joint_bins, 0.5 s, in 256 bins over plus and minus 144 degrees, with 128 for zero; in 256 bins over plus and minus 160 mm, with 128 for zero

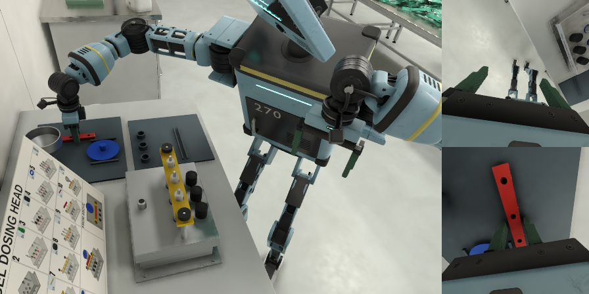R joints 101 86 -91 81 92 -73 36, 411 -636 824, 1 0 -100, -66 -75 -1, 36. L joints 144 45 -82 122 121 -102 81, 361 175 1122, -1 0 -100, 0 -100 0, 110. Torso joints 403. Base. Camera 964 227 1612, -67 -34 -65, -51 85 8

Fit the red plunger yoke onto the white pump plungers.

128 128 128 128 128 128 128 34 128 128 128 128 128 128 128 255 128 128 128 128
